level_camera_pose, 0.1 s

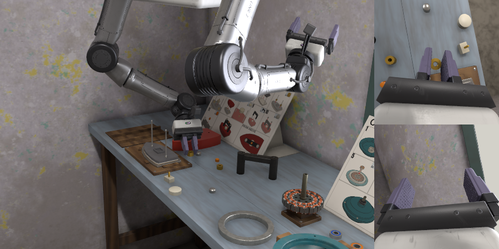R 347 182 1262, 45 -62 64, 86 11 -49, 94. L 19 613 1441, 16 65 -74, -98 0 -21, 20. Base. Camera 696, 0 34 94, 100 -1 0
R587545565545438564586511451094 L505653610516565426402500479020 B500500500

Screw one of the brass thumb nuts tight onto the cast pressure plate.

R587545565545438564586512451094 L499641616516564425402500479010
